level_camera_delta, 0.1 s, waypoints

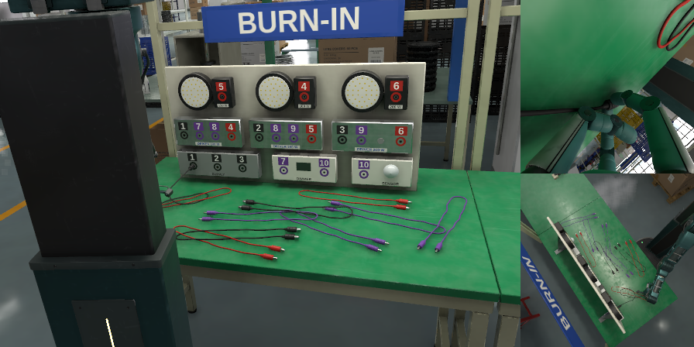R -412 669 1244, 3 70 -71, 3 -71 -70, 23, tips 0 30 107, 13 7 149, -13 7 149. Base. Camera 676, -3 39 92, 100 7 0

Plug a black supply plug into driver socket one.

R500500500500501500485t500500499i479488486m521488486 B500500500
